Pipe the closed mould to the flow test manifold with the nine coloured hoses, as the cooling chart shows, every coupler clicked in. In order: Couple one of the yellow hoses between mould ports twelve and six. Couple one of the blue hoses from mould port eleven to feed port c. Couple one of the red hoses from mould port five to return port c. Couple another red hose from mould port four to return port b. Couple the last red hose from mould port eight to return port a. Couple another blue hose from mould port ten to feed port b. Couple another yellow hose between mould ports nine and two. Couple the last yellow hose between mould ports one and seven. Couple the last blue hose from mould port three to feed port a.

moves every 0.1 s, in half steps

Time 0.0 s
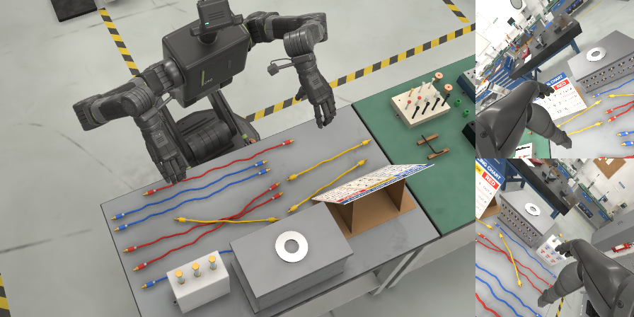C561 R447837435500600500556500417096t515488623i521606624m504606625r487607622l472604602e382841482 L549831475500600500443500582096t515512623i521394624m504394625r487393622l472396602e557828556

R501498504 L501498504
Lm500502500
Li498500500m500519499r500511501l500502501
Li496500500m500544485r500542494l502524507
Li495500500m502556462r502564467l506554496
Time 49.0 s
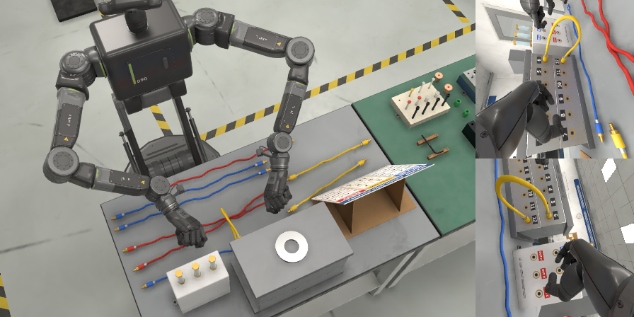C561 R456907393504565424586459470012t518528606i517566608m506544575r490541566l479539559e362848439 L533907428548572451562512578012t517472606i518434607m507457575r490460566l479461559e546841539

R434524474501540504500 L518526507503480495500
R436522473501540508500 L517522505505480495500
R438522473504540511500e510504500 L517522505505480495500
R438522475508538513500e514502499 L517524505505480495500
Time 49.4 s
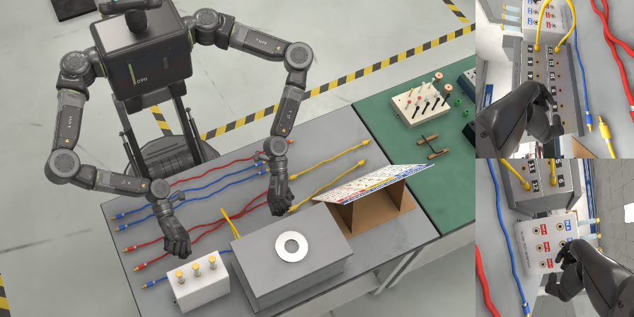C561 R444911388484566427578463450012t518528606i517566608m506544575r490541566l479539559e362851439 L537912430556572459552508585012t517472606i518434607m507457575r490460566l479461559e545845538

R442520474511536514500e514500499 L519526505503480495500
R442520474513536514500e514504501 L517526503503480495500
R445520476515534515500e516502501 L515526503505480495500
R447518475517532515500e518498499 L515524503506480497500
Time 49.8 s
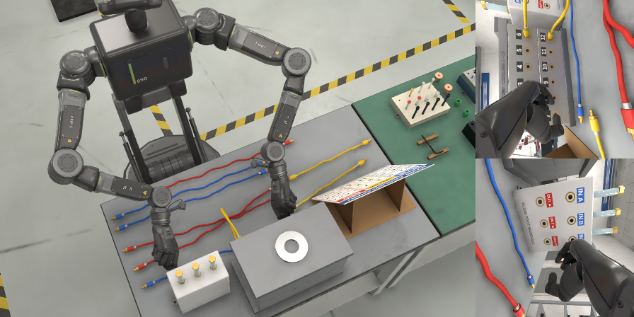C561 R431916382458569442565478427012t518528606i517566608m506544575r490541566l479539559e365851439 L542918431564572471538504592012t517472606i518434607m507457575r490460566l479461559e543849535

R448520473519532515500 L514524501504482497500
R452520470519532515500 L512522500503484495500
R460522469521530514500 L508518499503486495500
R470526469521528512500 L506518497502490498500
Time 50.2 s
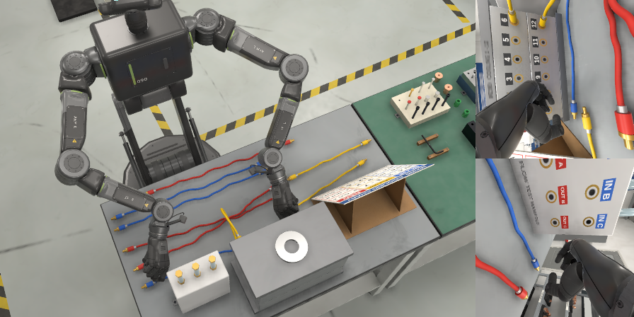C561 R421921377440571463549495413012t518528606i517566608m506544575r490541566l479539559e369852439 L544923431568571480528501596012t517472606i518434607m507457575r490460566l479461559e541852531

R486526470514522508500 L503516495502494500500
R500522478505512503500 L501510496
R504512487500504500500 L500504498
hold
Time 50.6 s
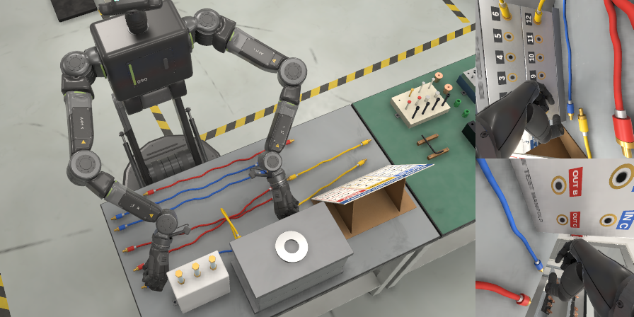C561 R421925373436571471542500409012t518528606i517566608m506544575r490541566l479539559e377856441 L545925430568571481527500596012t517472606i518434607m507457575r490460566l479461559e540854529

hold
hold
hold
L502516498
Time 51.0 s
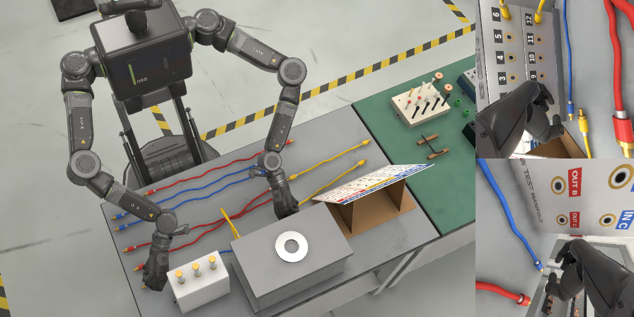C561 R421925373436571470542500409012t518528606i517566608m506544575r490541566l479539559e377856441 L545925430568571481527500596012t517472606i518434607m507457575r490460566l479461559e540854529

L505534493
L504544491500498498500
L503536493
L498530498
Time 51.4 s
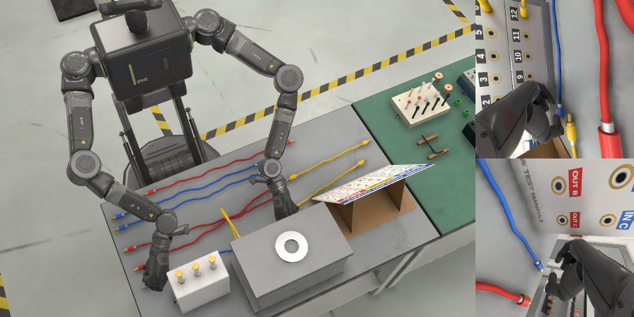C561 R421926373436571470542500409012t518528606i517566608m506544575r490541566l479539559e377856441 L546934428569570482526500597012t517472606i518434607m507457575r490460566l479461559e537859527

L499522504
L494512513
L490502522t501500500
L487496527
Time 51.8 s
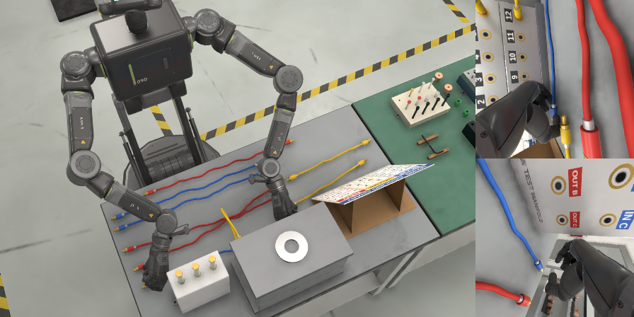C561 R421925373436571470542500409012t518528606i517566608m506544575r490541566l479539559e377856441 L545936431569570482526500597012t517472606i518434607m507457575r490460566l479461559e537861528

L486494525
L493486518500496500500
L495474507500490500500
L498472500500480500500e495488483
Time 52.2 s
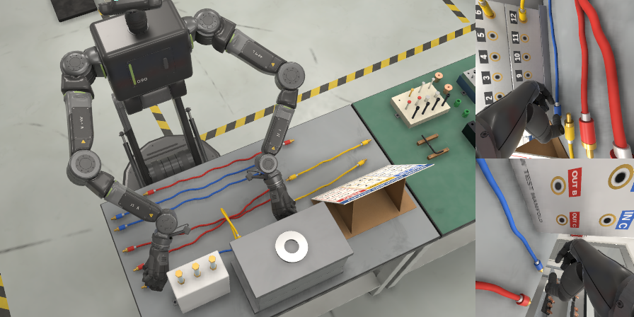C561 R421925373436571470542500409012t518528606i517566608m506544575r490541566l479539559e377856441 L544933434569570485521500598012t518472606i518434607m507457575r490460566l479461559e539861530

L498476498500470500500e487494472
L498482500500462500500e480502467
L498482500500460500500e477506466
L498482500500462500500e475506464
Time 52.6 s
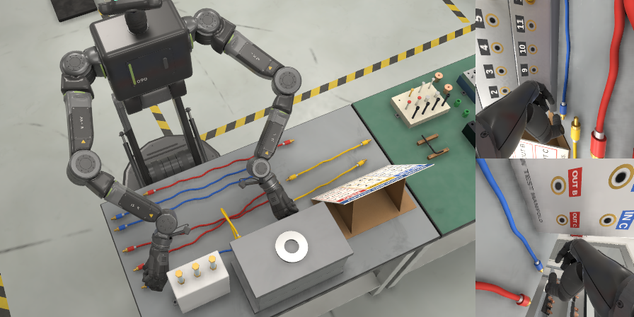C561 R421925373436571470542500409012t518528606i517566608m506544575r490541566l479539559e377856441 L544930434571571500500500600012t518472606i518434607m507457575r490460566l479461559e535860525

L498482500500462500500e475506464
L498482502500462498500e473504462
L498482502500462498500
L500482502500462500500
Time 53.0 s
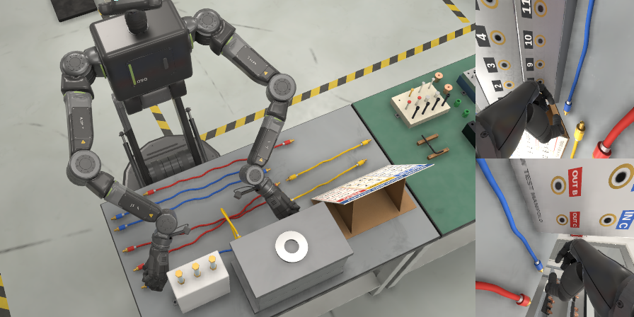C561 R421925373436571470542500409012t518528606i517566608m506544575r490541566l479539559e377856441 L544927435568571520471501596012t518472606i518434607m507457575r490460566l479461559e531861518

L500484502500464500500
L500488502500476500500
hold
hold
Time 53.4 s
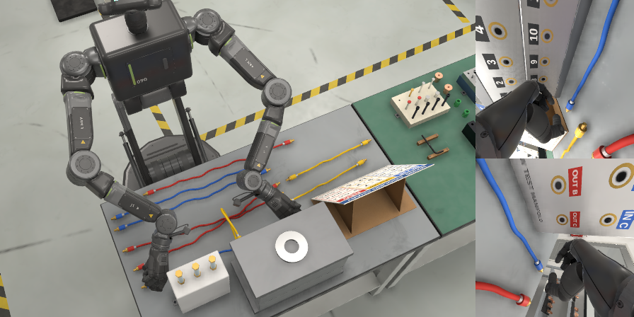C561 R421926373436571470542500409012t518528606i517566608m506544575r490541566l479539559e377856441 L544925435564571530458500591012t518472606i518434607m507457575r490460566l479461559e527862514

hold
hold
hold
hold
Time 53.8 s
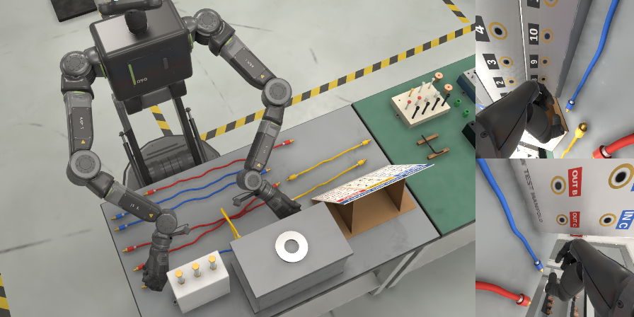C561 R421925373436571470542500409012t518528606i517566608m506544575r490541566l479539559e377856441 L544925435564571530458500591012t518472606i518434607m507457575r490460566l479461559e527862514

R498518502 L501518496
R498538500 L502538491500498500500
R498548500 L502548491
R500540500 L501542496
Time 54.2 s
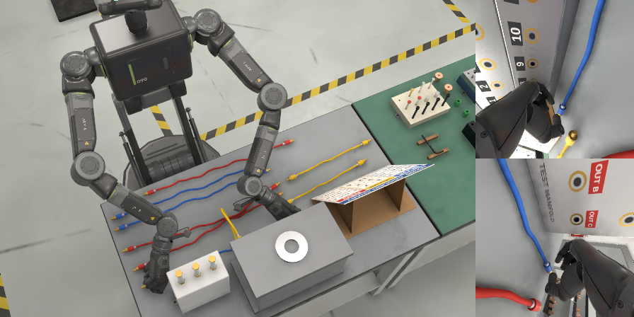C561 R421933372436571471542500409012t518528606i517566608m506544575r490541566l479539559e379860442 L544933433564571530457500590012t518472606i518434607m507457575r490460566l479461559e523865512

R500532502 L500532500500500498500
R498522502 L498524502
R498510502
L500502502
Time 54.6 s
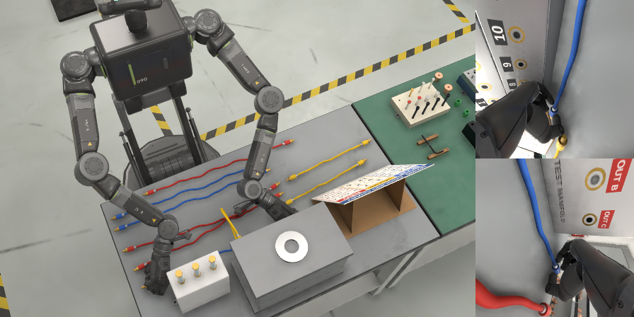C561 R421937372436571470542500409012t517528606i517566607m506544575r490541566l479539559e381863443 L545937433564570530457500590012t517472606i518434607m507457575r490460566l479461559e521868511

Rt500500501
Lt500500501
hold
R498500502500502500500t500504500i500495500 Lt500495501i500504501
R498498502 L498498502
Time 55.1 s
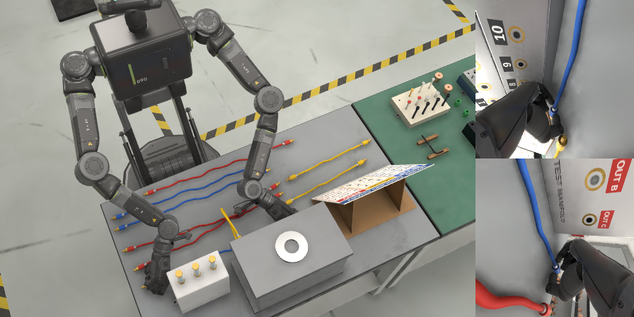C561 R421937372436571471541500409010t517530606i518564608m506544575r490541566l479539559e381863444 L545937433564570530457501590009t517470606i518436608m507457575r490460566l479461559e521868511

Rt501504500 Li500505500
Ri501495500 Li501505500
R498498502t500502500 Lt501499500i501505500
Ri500495500 Lt501502500i500501500
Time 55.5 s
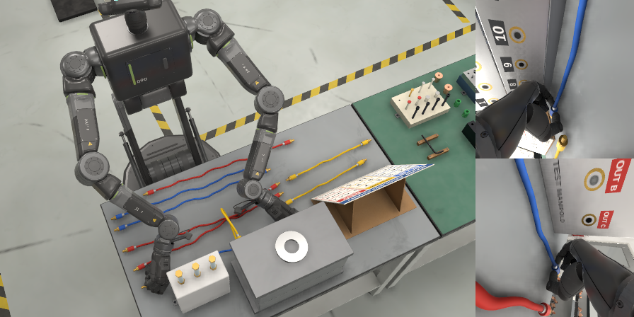C561 R421936372436571471541500409005t517532606i518561608m506544575r490541566l479539559e381863444 L545936433564570530457501590004t517468607i518440608m507457575r490460566l479461559e521868511

R498498502t500500499i500498499m500500499r500500499 Lt501497497i501504497m500500498r500500499
Rt501506496i501494496m500500497r500500497l500500498 Lt501492495i501509495m500500497r500500497l501499498
Rt502511494i503489493 L498498502t502487493i503512493m500500497
Rt501508496i501493496m500500497r500500497l501500497 Lt501493497i502508497m500500497r500500497l501499497
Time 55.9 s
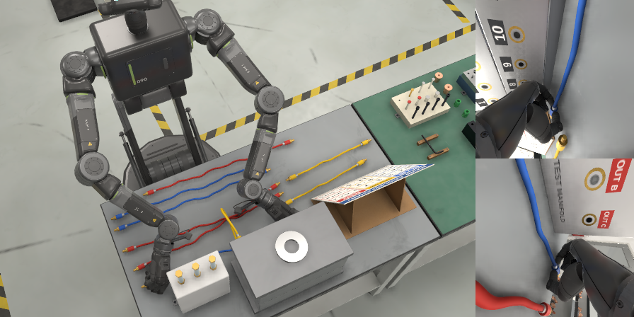C561 R421936372436571471541500409004t518533605i520559607m507544572r490541564l479539557e381863444 L545936433564570530457500590003t518467605i520441607m507457572r490460563l479460557e521868511

Rt500503499i500496498m500500497r500500497 Lt501492496i501509495m500500497r500500497
Rt500504498i500495497m500500497l501501498 Lt501491495i500510494m500500497l500500498
Rt500503499i501496498m500500497r500500497l500500498 Lt501492496i501509495m500500497r500500497l500500498
Rm500500497l500500498 Lt500496498i501505497m500500497l500500498
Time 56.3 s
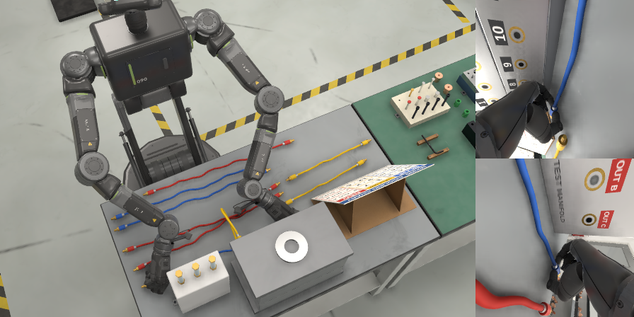C561 R421937373436571471541500409003t518533606i519560607m507544568r490540561l479540555e381863444 L544936433564570530457500590003t518467606i519440607m507457568r490460560l479460555e521868511

Rm500500497r500500497l500500498 Lt500497498m500500497r500499497l500499498
R499488504502496502500t500505498i501493498m500500497l500501498e495486495 L498488502498504500500m500500497r500499497l500499498
R496474511504490501500e477472488 L496470501496508501500m500500497l500499498e520480510
R497462515509482504500m500500497r500501498l500501498 L490458500493516503500m500499498r500499498l500499498e534472520
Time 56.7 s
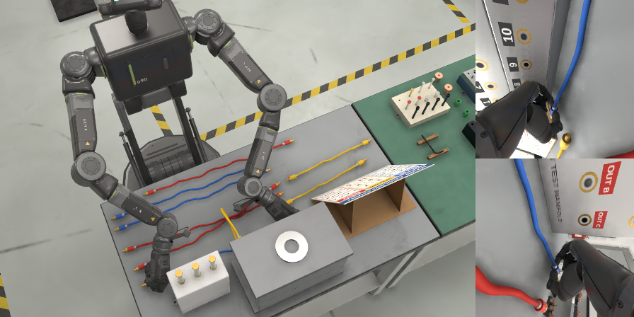C561 R421934374436571469545502411003t518533606i519559608m507544565r490540559l479541553e379860442 L544933433565571527460502592003t518467606i518440607m507456564r490459557l478459552e523867512

R497464517516476509500 L481458497489526504500
R503468516521470512500 L473466499487532505500
R507472515521468514500m500501499r500501499l500501499 L469468496487534505500
R509472515519468515500 L466474494487534507500
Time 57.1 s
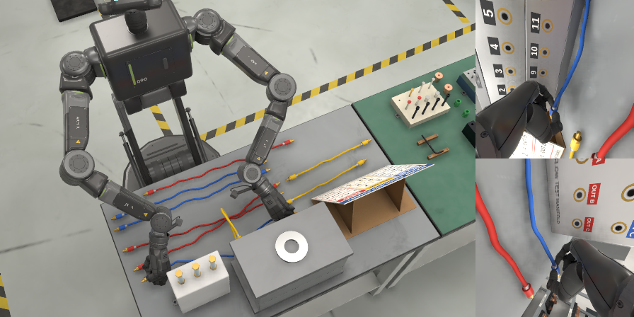C561 R421928376437569466561518423004t518533606i519559608m507544563r490542557l478542551e372854440 L539927431566575506481509598004t518467606i518440607m507456564r490458556l478458551e531862519

R511474514519468515500 L466478492487536507500
R511472514517466515500r499501499 L466478492485536505500
R513472514515466515500 L464478492485534505500m500499499r499499500
R513472516513464516500 L464480492485534507500e519490527
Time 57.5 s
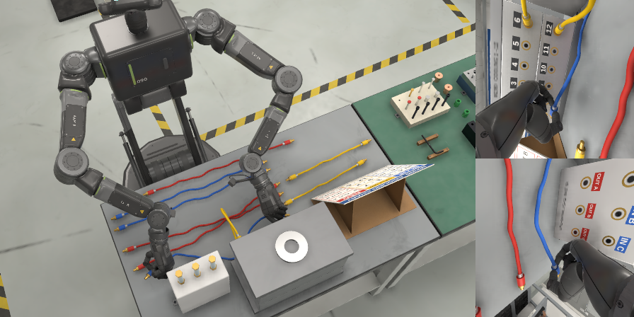C561 R424923378438567459573531439004t518533606i519559608m507545563r490542556l478542551e370849439 L533924429563576486502517598004t518467606i518440607m507455563r490458556l478458551e536861526

R515472515510462512500 L464480492485536507500e517490525
R515472515506462509500 L466482492485536505500
R515470515503460507500e479470498 L464482492485534505500
R515472517503460504500e473472499 L466482492487534507500
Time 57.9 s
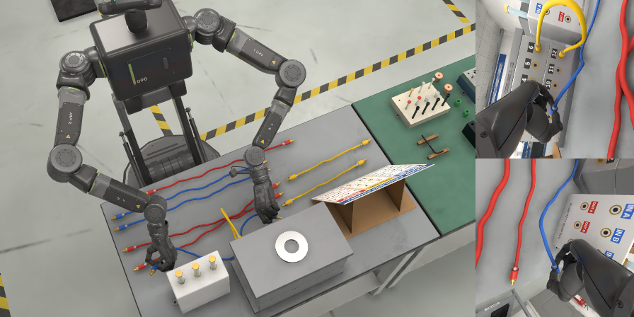C561 R428917381447564445585540465004t518533606i519559608m507545563r490543556l478542551e366844438 L524920426553576461526529592004t518467606i518440607m507455563r489457556l478458551e539859531

R517470515500460498500e465476500 L466480490487536507500
R515472515499460494500i501493496e458480502 L468480492485536505500
R513470514498462490500 L466480490485536505500
R513472514499462486500 L466482490485534507500t500495497i501507496
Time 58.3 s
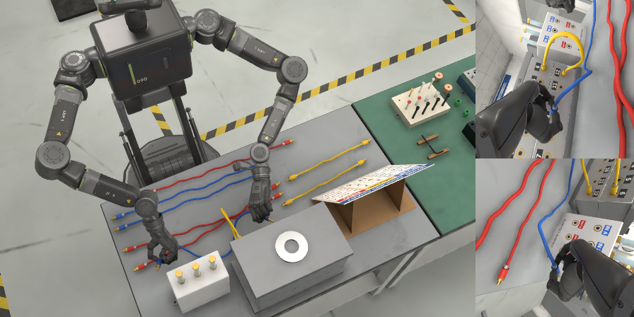C561 R432912383467566432593536489004t518533606i518559608m507545563r490543556l478542551e359839438 L517916423538573443547538580004t518467606i518440607m507455563r489457556l478458551e541861536

R513472514499464482500t500506497 L465484488485534507500t500497498i501506497r500499499
R512474512500464478500 L465490488485536505500t500495497i501507496
R512474510502466477500t500505498 L467494486485536505500t500494497i501508496
R512476510504466477500t500506497 L466500484485536505500t500492496i502509495
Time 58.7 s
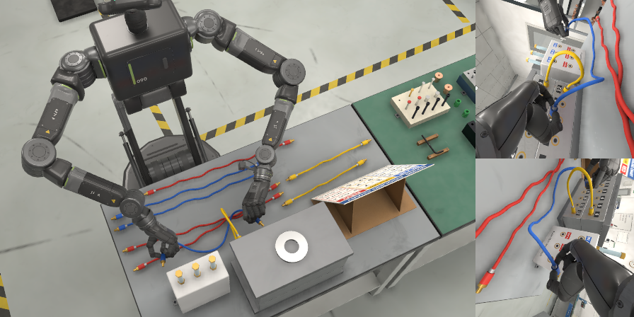C561 R436907385494569428597522513004t518533606i518559608m507545563r490543556l478542551e349838440 L510914419520567429562548562004t517467606i518440607m507455563r490457556l478458551e539868539

R512478510505466475500t500505498 L470510481485534507500t500491495i502511494
R512480508506470477500t500507497i501492496e487464505 L479516484487530505500t501490495i502512493
R509484504505478481500t501508496i502491495e500460502 L486516488491524504500
R509488502504484487500t501507497i502492496e508478499 L490512492493518503500t502487494i503514493
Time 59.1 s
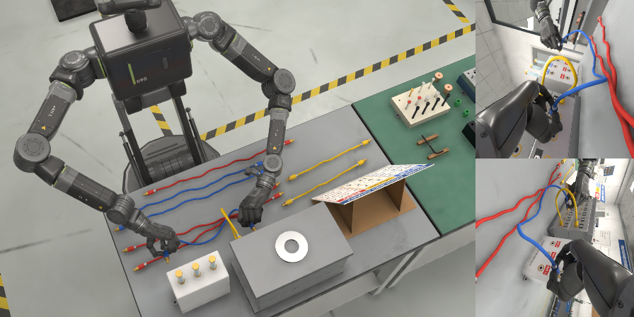C561 R439904386517571431595507531004t518533606i518559608m507545563r490543556l478542551e346832441 L505917416503562422571554545004t517467606i518440607m507455563r490457556l478458551e531882539

R509492502504488489500t500505498i501494497e494514501 L491512494493516503500t501489495i503513494
R509494502504488489500e482548503 L491514494493516503500t500494497i501508496
R509498496502486491500 L490514490494512501500t500495498i499506497
R508506490501486494500 L488518490496510501500t501495498
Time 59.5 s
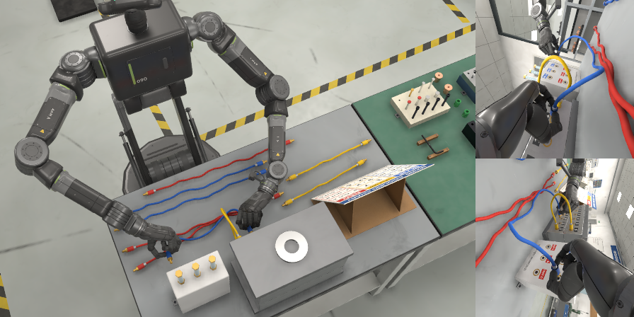C561 R441903386526571434592501538004t518533606i518559608m507545563r490543556l478542551e343839441 L504920414495559419574556536004t517467606i519441608m507455563r490457556l478458551e526887535

Rt501507497i502492496 L491512494i501507496
Rt501509496i502491495
R502496502t500507497i501492496
Rt500506497i501494496
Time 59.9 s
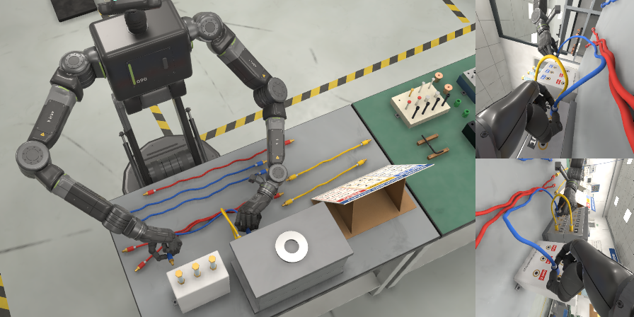C561 R442904385530570436591500542004t518533606i519559608m507545563r490543556l478542551e343844441 L503922413493558419575557534004t517467606i518441608m507455563r490457556l478458551e524888533

hold
hold
hold
R501498504 L502498502
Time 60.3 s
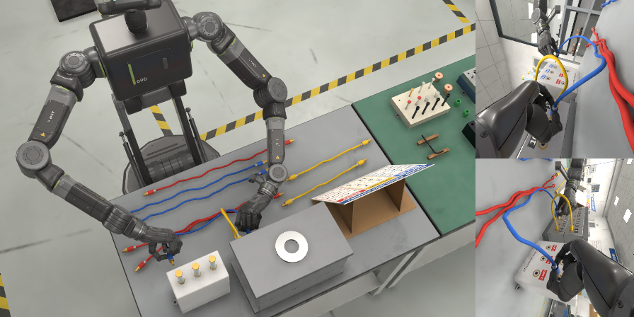C561 R442905385530570436591500542004t518533606i519559608m507545563r490543556l478542551e343844441 L503922413493558419575557534004t517467606i518441608m507455563r490457556l478458551e524888533

hold
hold
hold
hold
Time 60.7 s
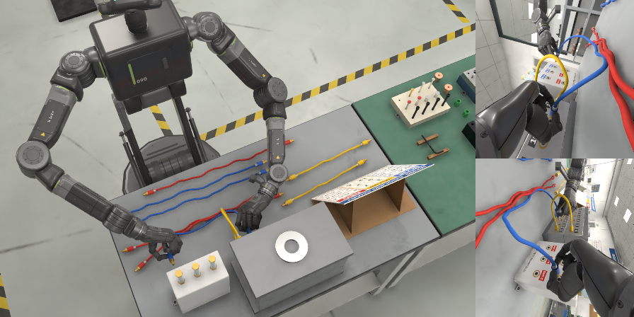C561 R442905385530570436591500542004t518533606i519559608m507545563r490543556l478542551e344844441 L503922413493558419575557534004t517467606i518441608m507455563r490457556l478458551e524888533

hold
R506498491504500501500 L504498491500502500500
R511496482507498503500 L508496480
R512498477509498504500 L510496476500504502500
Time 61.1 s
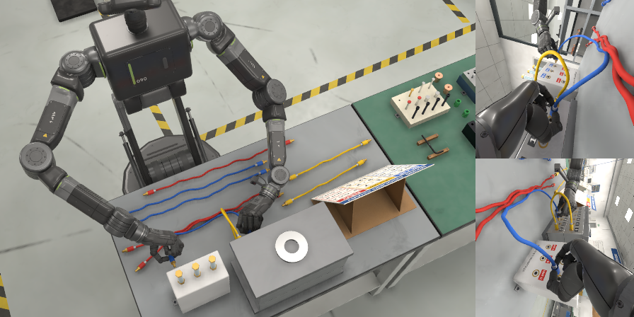C561 R444905383529573438591500542004t518533606i519559608m507545563r490543556l478542551e346846441 L504922410492558419575557533004t517467606i518441608m507455563r490457556l478458551e523887531

R510496480507498503500 L508496478
R508498486 L507496484
R506496491 L504494489
R505496493 L505496493
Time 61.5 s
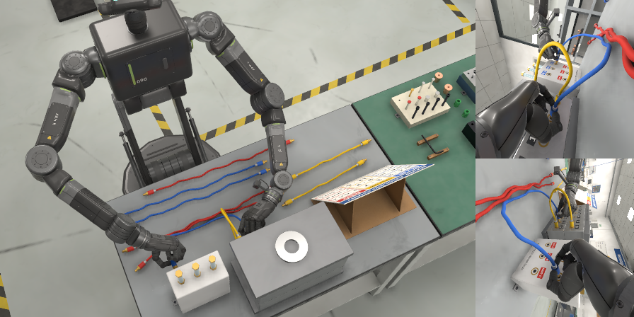C561 R445905379529575440590500543004t518533606i519559608m507545563r490543556l478542551e350848440 L505922407491558419575557533004t517467606i518441608m507455563r490457556l478458551e521886526

R505496493 L505498493
R501498496 L503498495
hold
Lt501493497i502508496
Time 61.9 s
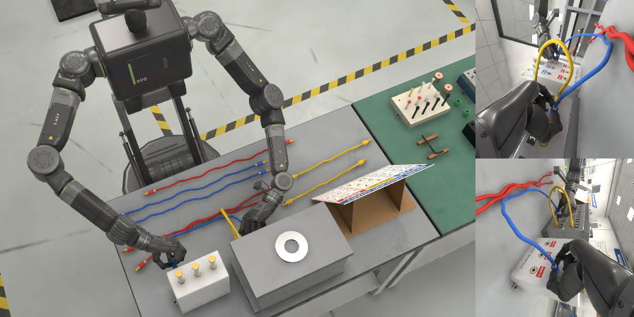C561 R446905378529574440590500543004t518533606i519559608m507545563r490543556l478542551e351848440 L506922406491558419575557533004t517467606i518441608m507455563r490457556l478458551e520885524

Lt501492496i502509495
Lt501493497
R500498500t501507497i501492496 L500498500
R502496498t501509496i501490495 L502498498t501491496i501510494
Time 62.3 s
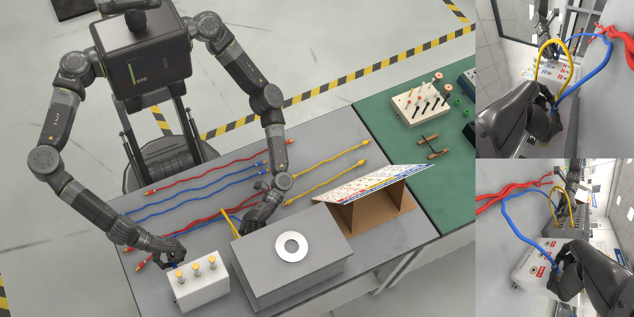C561 R446905378529574440590500543004t518533606i519559608m507545563r490543556l478542551e351848440 L506922406491558419575557533004t518467606i519441608m507455563r490457556l478458551e520885524

R503496493 L503498493t501489495i501512493
R506496489t501510496 L506498489t501486493i502514491
R505498485t501512494i503488493 L508498486t501484491i503516490
Rt500514493i503486492 Lt501482490i504518489
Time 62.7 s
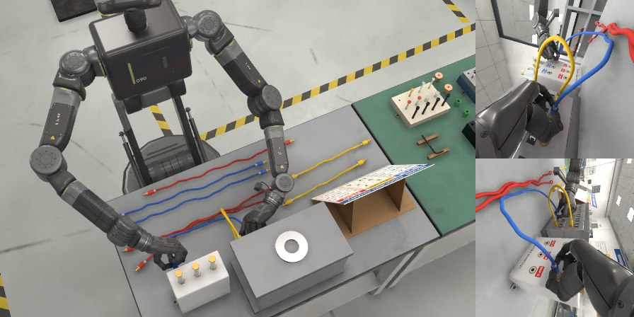C561 R446905377529574440590500543003t520534606i520559607m507545563r490543556l478542551e353849440 L506922405490558419575558532004t519467606i518441607m507455563r490457556l478458551e519884522

Rt500516492i503484491 Lt501480488i504519487
Rt500518490i501482489 Li504520487
Rt501520488i504480487
hold
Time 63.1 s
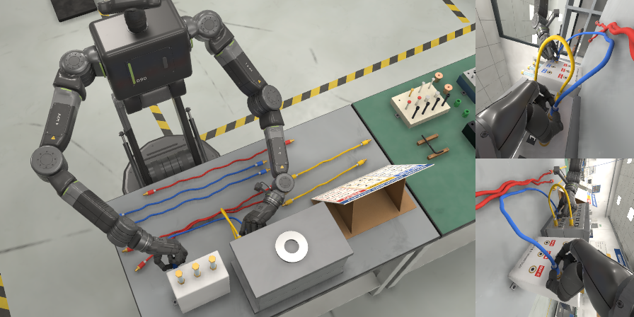C561 R447905377529575440590500543003t519534606i519559608m507545563r490543556l478542551e354849440 L506922405490558419575558532004t519467606i519441607m507455563r490457556l478458551e518884522

hold
hold
R498496498t500512494i502488494 L504498499t500488494i502512493
R496496501t500501500i500498500 L502498502t500499500i500502500
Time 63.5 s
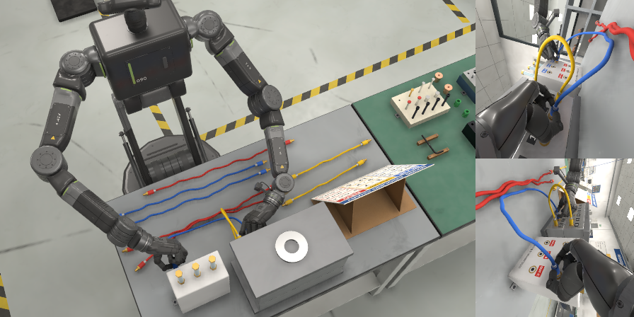C561 R447905377529574440590500543003t519534606i518559608m507545563r490543556l478542551e353849440 L507922405491558419575558533004t519467606i519441607m507455563r490457556l478458551e519884522

R496496503t500499500i500501500 L500500502t500501500i500499500
Rt500498500i500502500 Lt500502500i500498500
R496496503t500497501 L499498504t500503500i500498500
R497498507498500500500i500502500 L496498509i500498500
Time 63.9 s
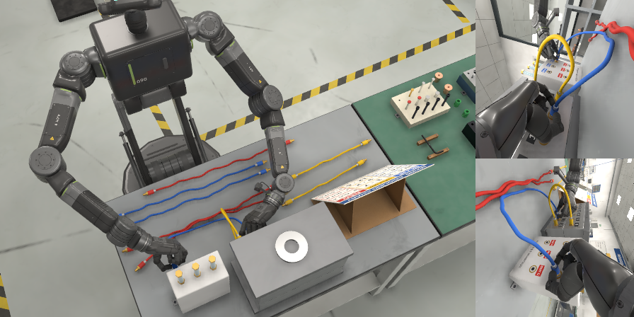C561 R446905377529574440590500543007t519531607i518561608m507545563r490543556l478542551e352849440 L507922405491558419575557533008t519470606i519439608m507455563r490457556l478458551e519885522

R493500518493502497500t500498499 L489500516500498500500
R491500526491502496500t500500499i500502500m500500502r500499501l500499501e471488506 L484500523500496500500i499498500m500501503r500502502l500501502
R492500522m500499505r500498503 L490498520t499499500m500501505r500502504l501502503
R496498511496500499500t499501500m500498507r500498506l501498505 L496496509498498498500m500500506l501503503
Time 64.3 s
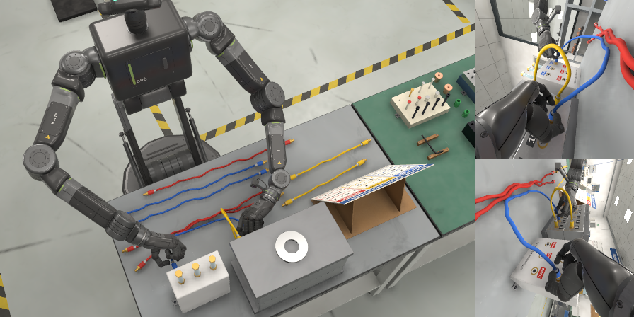C561 R445905380530571436591500542008t519530606i518563608m507544566r490541558l478541552e348847440 L505922408492558419574557534009t518470606i518437608m507456566r490459558l478460553e521886527

Rm500499507r500500505l501499504 L500498502m500500506r500501506l501501504
R500498500500500500500m500500506r500500503l501498504 Lm500500505r500501505
Rt499500500r500500502l500499504 Lm500501505l500500503
Rm500500503r500500502l500499504 Lr500500502
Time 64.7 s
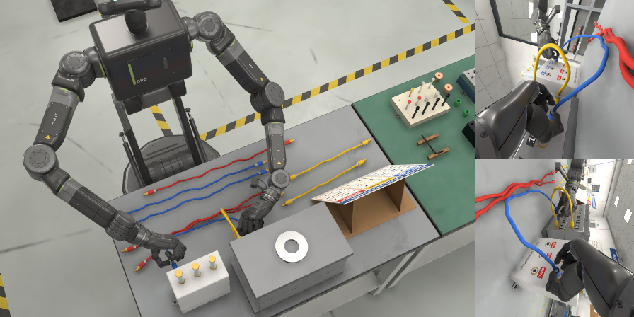C561 R445905380530571436591500542008t518531606i518563608m507544573r490541563l478539557e348847441 L505922408493558419575557534008t518469606i518437608m507456573r490460564l478461557e521887528

Rl500500503 Lr500500502l500500502
Rr500500502 Lr500500502
R501496504r500500502l501500501 L499498504l501500502
hold
hold
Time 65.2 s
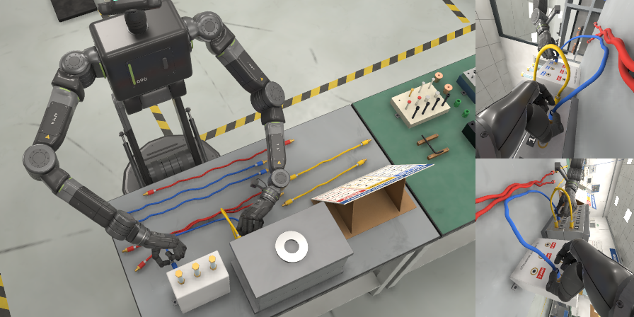C561 R445905381530571436591500542008t518531606i518563608m507543574r490541565l479539560e348847441 L505922408493558419575557534008t518469606i518436608m507456574r490460566l479461559e521887528

hold
R498498502t500505500i500495500 L500496502500500502500t499495500i500505500
hold
R498498500i500495500 L500496500t500496500i501505500
Ri501494500 L500496500i501505500
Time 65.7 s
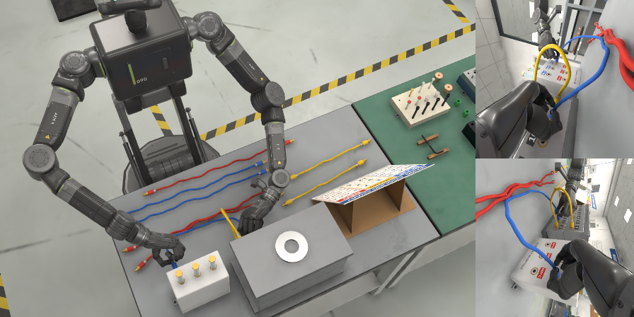C561 R445905380530571436591500542001t518535606i518558608m507543574r490541565l479539560e348847441 L505922408493558419574558534001t517465607i518441608m507456574r490460566l479461559e521887528

R502496498t500501500i501495500 L502494498t500499500i500505500
R503494495t500501500i501494499 L505494493t500499500i500505500
R506494489t500502500i501494499 L506496489t500498500i501505500
R507494482t499503500 L509496484t500497500i501505500
